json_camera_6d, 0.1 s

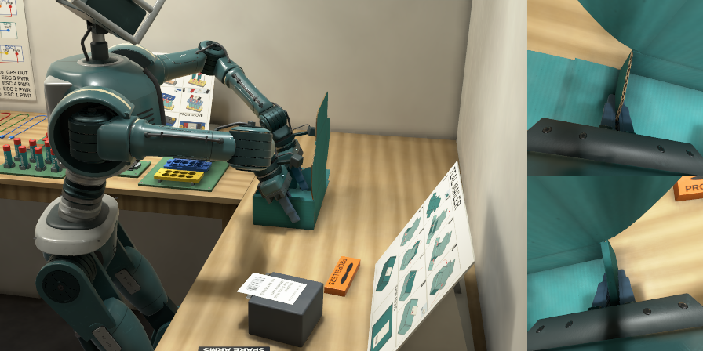R 78 99 1698, 49 83 25, -19 39 -90, 13. L 114 27 1916, 42 87 27, -19 38 -91, 3. Base. Camera 779, 0 -92 -38
{"right": {"position": [0.078, 0.099, 1.698], "rotation": [0.851, -0.392, -0.350, -0.193, 0.387, -0.902], "gripper": 0.013}, "left": {"position": [0.114, 0.027, 1.916], "rotation": [0.887, -0.330, -0.323, -0.191, 0.376, -0.907], "gripper": 0.003}, "base": [0.000, 0.000, 0.000]}

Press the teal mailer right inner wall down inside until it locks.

{"right": {"position": [0.080, 0.097, 1.698], "rotation": [0.851, -0.392, -0.350, -0.193, 0.387, -0.902], "gripper": 0.010}, "left": {"position": [0.113, 0.043, 1.923], "rotation": [0.888, -0.326, -0.325, -0.193, 0.378, -0.906], "gripper": 0.000}, "base": [0.000, 0.000, 0.000]}
